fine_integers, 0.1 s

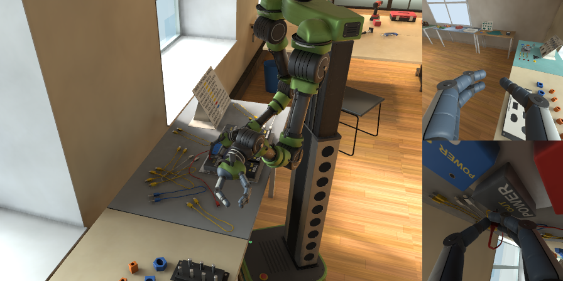R 366 -241 68, 69 1 -73, -33 90 -30, 2, tips 0 -11 145, 12 2 142, -12 14 146. L 470 638 512, 15 92 -35, 98 -19 -8, 24, tips 0 21 145, 12 -20 146, -12 -20 146. Base. Camera 700 1493 1313, -16 -82 -55, -98 20 -2
36576,-24074,6799,-5527,23309,-2008,199,0,-1124,14496,1151,181,14242,-1152,1390,14645,46991,63842,51221,-16517,-12792,-10639,2377,0,2081,14519,1151,-2006,14625,-1152,-2006,14625,0,0,0

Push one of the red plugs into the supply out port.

37013,-23945,6563,-5526,23313,-2006,0,0,-346,14190,1152,214,14259,-1151,-354,13864,46993,63857,51215,-16501,-12781,-10654,2423,0,2107,14526,1151,-1998,14619,-1152,-1998,14618,8,1,3
